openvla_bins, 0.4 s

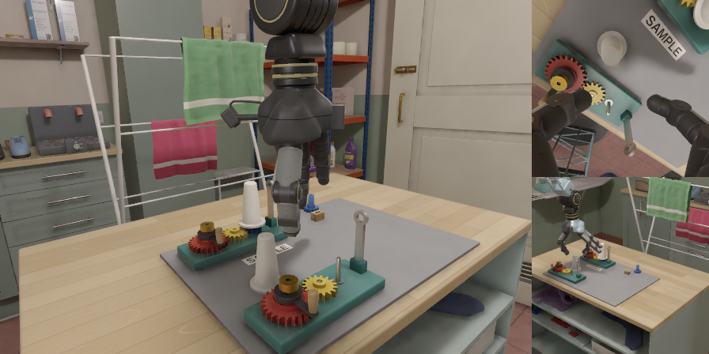R 45 48 485, 4 95 30, 24 -30 92, 64, tips 0 -46 171, 30 124 157, 0 42 171, -30 123 159. Camera 1163, -3 -97 -26

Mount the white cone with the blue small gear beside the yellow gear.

99 134 129 127 195 148 103 128 129 128 128 128 128 128 128 128 128 129 127
